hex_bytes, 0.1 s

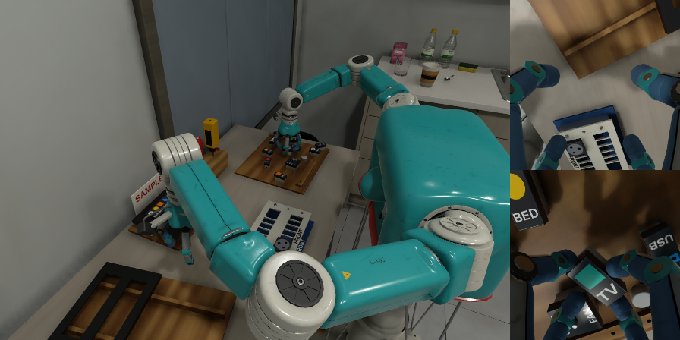R 131 697 1111, 0 100 0, 98 0 -18, 41, tips 0 -28 124, 21 0 122, 0 26 123, -21 0 122. L -131 511 449, 0 100 0, -100 0 -5, 76, tips 0 45 123, 44 0 123, 0 -45 123, -44 0 123. Base. Camera 757, 0 59 81, 100 0 0

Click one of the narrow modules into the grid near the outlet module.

71381F79E801800819CA580080080080080080080080080080080080080080080080080080064C800800800800800800800800800800800800800800800
